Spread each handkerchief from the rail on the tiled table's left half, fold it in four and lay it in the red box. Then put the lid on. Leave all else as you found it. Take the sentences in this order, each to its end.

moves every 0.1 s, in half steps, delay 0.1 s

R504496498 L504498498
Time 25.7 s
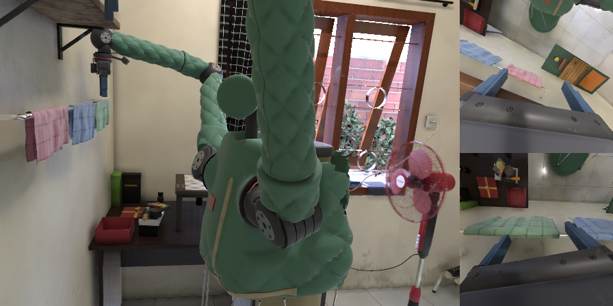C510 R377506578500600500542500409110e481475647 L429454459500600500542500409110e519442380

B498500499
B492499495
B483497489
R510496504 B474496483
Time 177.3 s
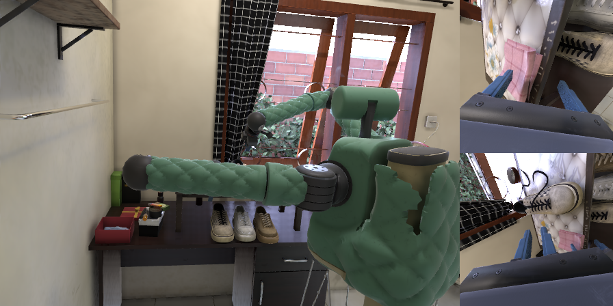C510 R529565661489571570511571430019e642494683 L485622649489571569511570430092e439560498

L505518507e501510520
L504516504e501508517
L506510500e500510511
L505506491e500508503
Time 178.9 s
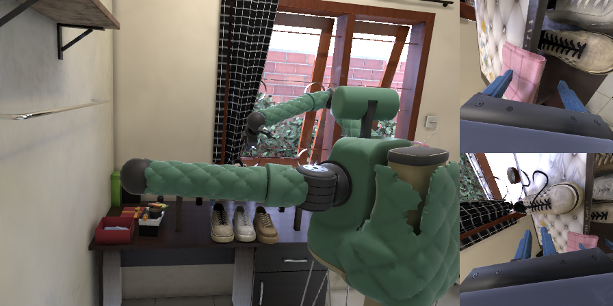C510 R529565661489571570511571430019e642494683 L487625643489571570511571430092e439561494

L497460535e501480537
L501454520e501476523
L502452507e502480513
L501460501e502484507
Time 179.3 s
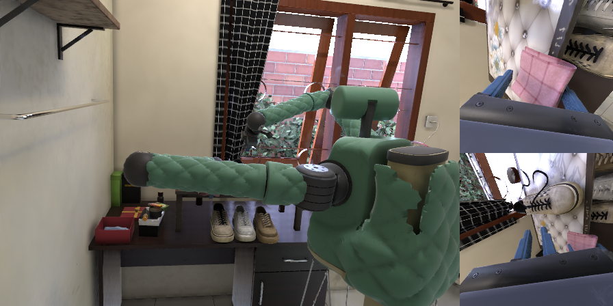C510 R529565661489571570511571430019e642493683 L485617651489571570512570430092e440557500

L503470500500500500460
L503484500500500500460
L503496497500500500460
L502504491501500501460
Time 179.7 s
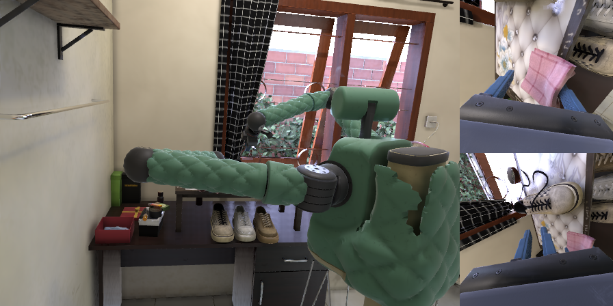C510 R529564661489571570511571430019e642494683 L485611652489571570512570430077e440554500

L504508487501500501460
L505510486500500500460
L507512487500500500460
L507510490499500501478
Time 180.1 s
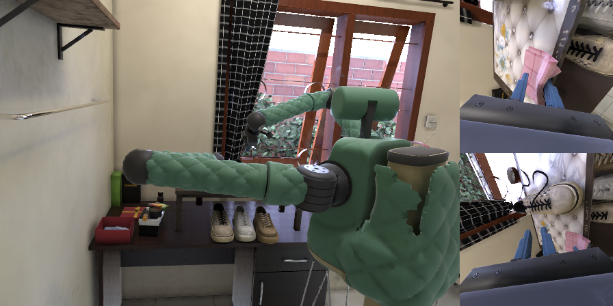C510 R529565661489571570511571430019e642494683 L485613649489571570512571430022e440555498

L505504494
L504498498500500500500
hold
hold
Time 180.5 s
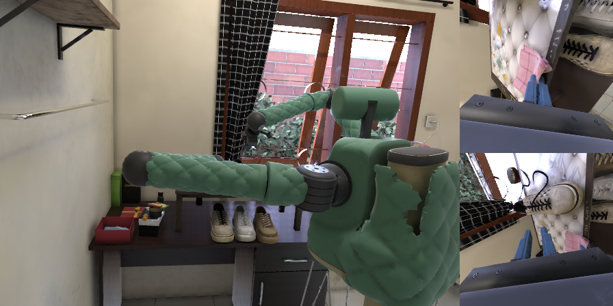C510 R529565661489571570511571430019e642494683 L486615648489571570511571430003e440556497

hold
L500486500497500500500
L497472500
L492450503494500500500e502468507
L483436504490500499500e503456508
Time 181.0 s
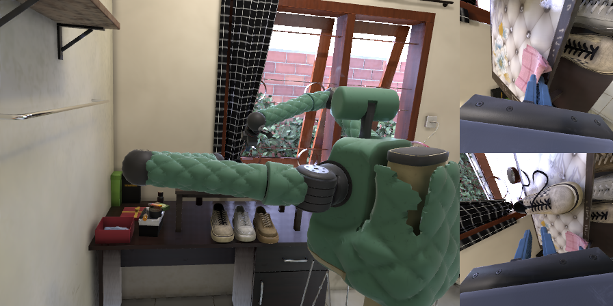C510 R529565661489571570511571430019e642494683 L485612648489572569511570429003e440553497

L468426506489500498500
L452434505489500498500
L431448504489500498500
L415462503487500499500e501484499
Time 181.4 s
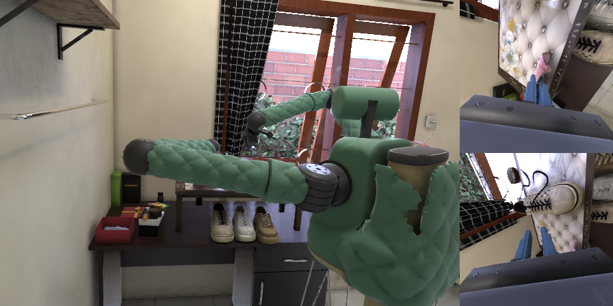C510 R529565661488571570511571430019e642494683 L478599649490577564512564424003e441546496

L404470504490500499500e501488501
L400474503490500499500e502492507
L397478503489498500500
L398478501489498500500
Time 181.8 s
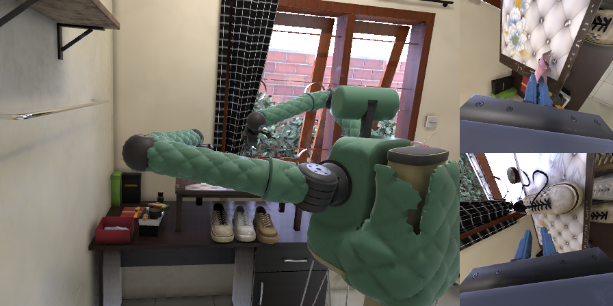C510 R529565661489571570511571430019e642493683 L458593650492582557513558419003e441543494

L402484500490500499500
L401490495491500498500e499504518
L403504487493500499500
L406516478494500500500
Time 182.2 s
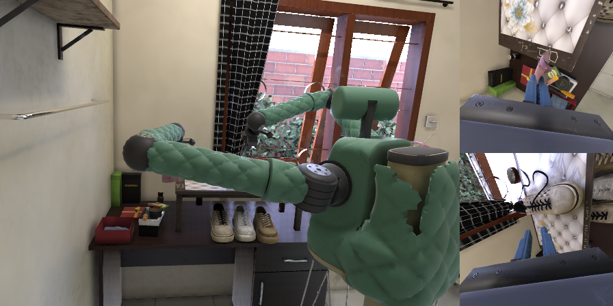C510 R529565661489571570511571430019e642494683 L436591650493586551514551415003e441543495

L411530470
L412538465e496528499
L414540464499498501500e497524497
L412540465e497524503
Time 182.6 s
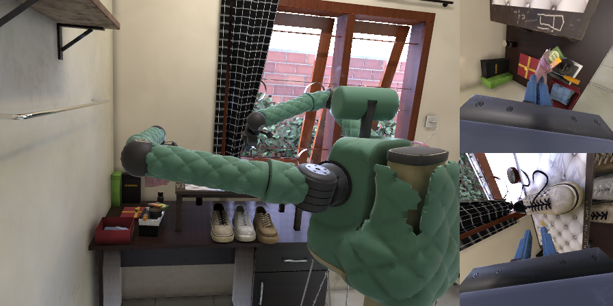C510 R529565661489571570511571430019e642493683 L416597644493587549514549414003e440547492

L415540465497500500500e498526509
L414540464
L421536468497500500500
L431530472
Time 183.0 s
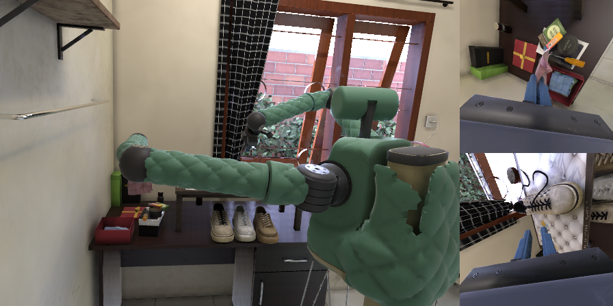C510 R529565661489571570511571430019e643494683 L394608636493588547514548413003e440553490

L455520481
L474510487
L490502493
L500498497499500501500
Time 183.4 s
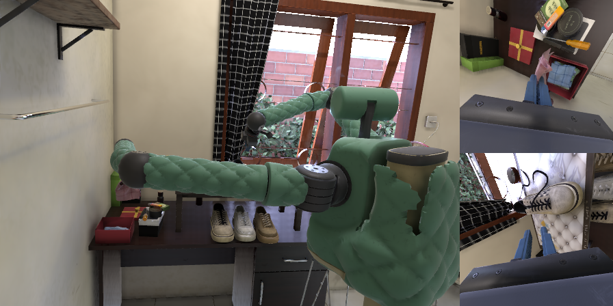C510 R529565661489571570511571430019e643494683 L385612632493588547514547413003e440555490

hold
hold
hold
hold
L499506501
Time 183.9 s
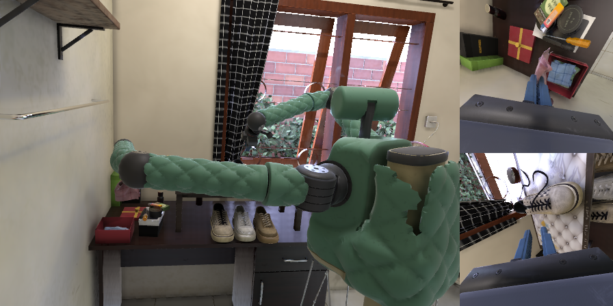C510 R529565661489571570511571430019e643494683 L385612632493588546514547413003e440555490

L490520505e499508534
L478542507497500500500
L468560508
L464580510496498499500
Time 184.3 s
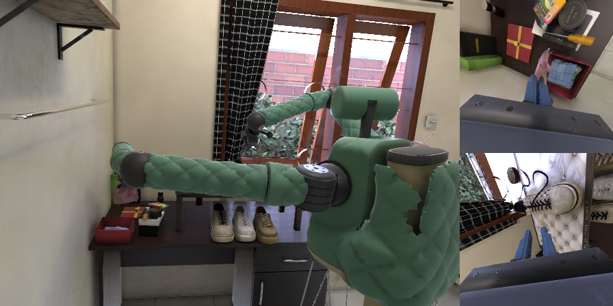C510 R529564661489571570511571430019e643494683 L382617633493589546514546412003e440556493

L464590510494498500500
L473588505493500502500e503544565
L484586499493500502500e504538558
L495574487493500499500
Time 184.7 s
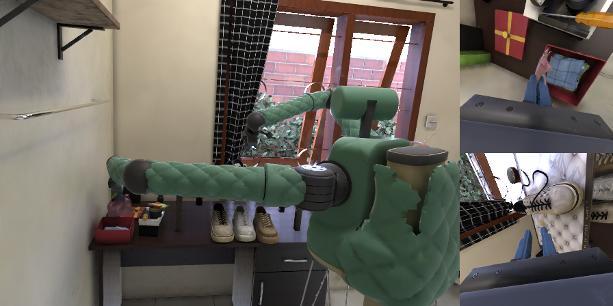C510 R529565661489571570511571430019e642493683 L374637635494590542515543411003e440564502

L505568477490500499500
L508562464489500500500
L509560454487500499500
L509554452489500498500e503520506
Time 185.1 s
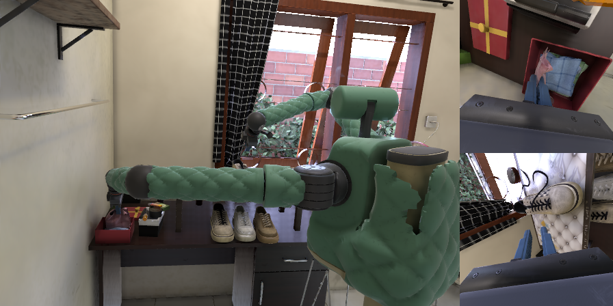C510 R529565661488571570511571430019e643493683 L374653631494593536515537408003e440569504

L511552453489500498500
L510546460490500499500
L509536467493500499500
L506524476
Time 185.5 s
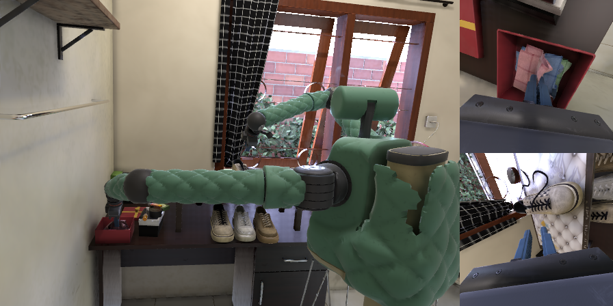C510 R529565661489571570511571430019e643493683 L375664621495596529515529406003e440572501

L504512484499500499515
L504502493
hold
hold
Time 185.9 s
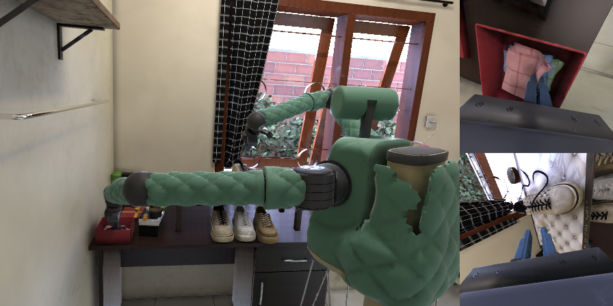C510 R529565661489571570511571430019e643493683 L376669618496596527515528405018e440574499

L503496500499500501500
L503494494496500502500
L504490490493500499500
L505484486487500499500
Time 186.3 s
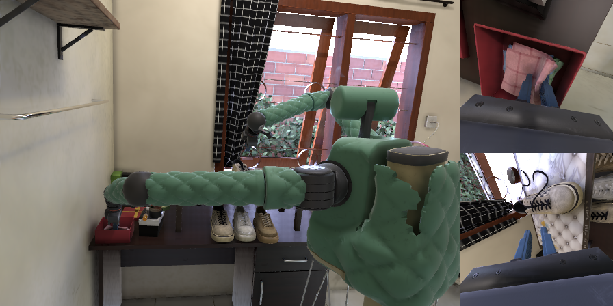C510 R529565661489571570511571430019e643493683 L376669617496596526515526405018e440573499

L506476484483500498500
L505462486483500498500
L504450487484500496500e503482532
L504430493489500498500e501474528
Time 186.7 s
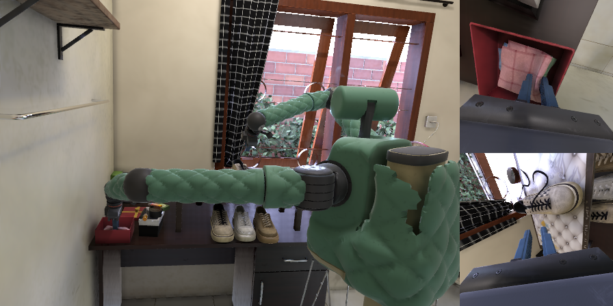C510 R529565661489571570511571430019e643493683 L376663614498599514516515402018e440568501

L503416497e501472517
L501404499497500500500e501472514
L504402498e502470510
L503406500
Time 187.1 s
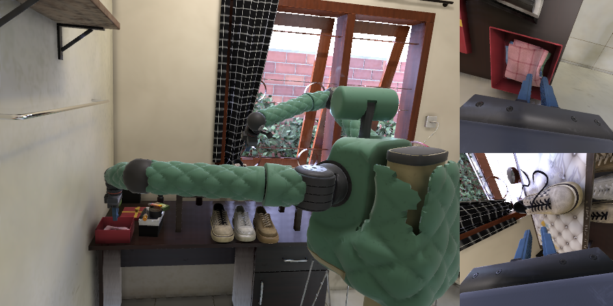C510 R529565661489571570511571430019e643494683 L376648613499599511516511402018e439562500

L501420499
L503442500
L503464500
L503480500
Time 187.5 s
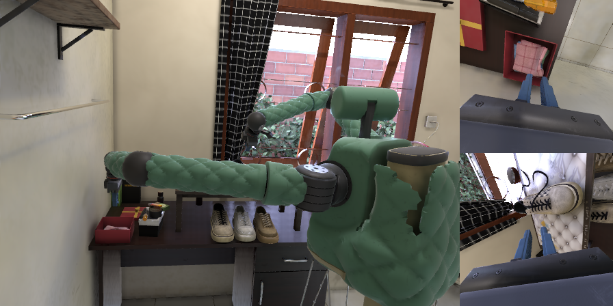C510 R529565661489571570511571430019e643494683 L376632613499599510516511402018e440556498

hold
hold
hold
B503501497
B508502493
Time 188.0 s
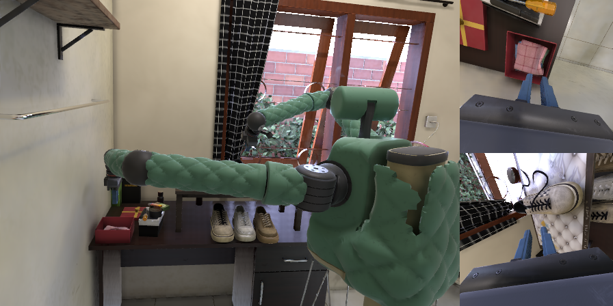C510 R529565661489571570511571430019e643494683 L376630613499599510516510402018e440555498

L503498503 B514503489
B519504486
B522505483
B526506480
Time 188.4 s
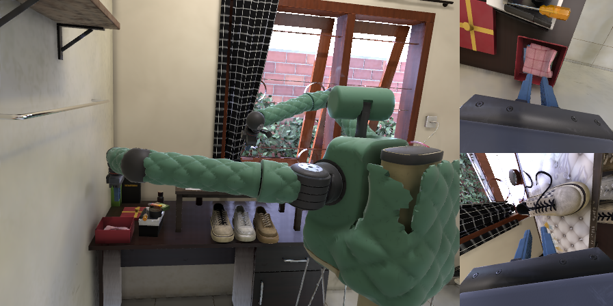C510 R529565667491571570509571430019e643494686 L375630624499599510513510401018e435556508

B527506479
B528506478
B527506478
B525505480
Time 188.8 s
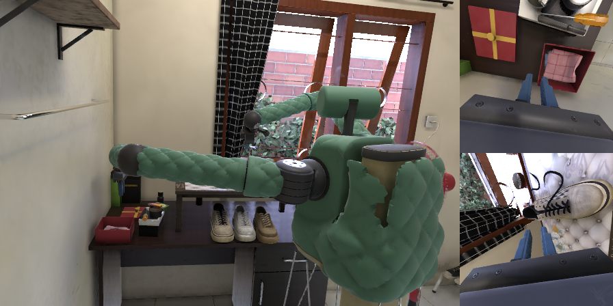C510 R530565681495571571505571430019e645494692 L373630647500599510507510401018e426555527

B522504483
B517504487
B511503491
hold
